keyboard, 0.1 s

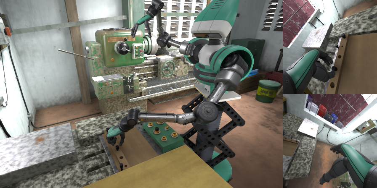R 3 97 1168, 0 100 0, -99 0 -11, 96, tips 15 -12 123, 21 106 124, 4 106 125, -13 107 122, -28 104 102. L -135 602 681, 1 100 0, 94 -1 -33, 25, tips 15 -27 124, 24 -67 126, 6 -67 126, -10 -40 66, -22 -39 59. Base. Camera 683, 0 42 91, 100 1 0

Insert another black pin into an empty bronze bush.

-
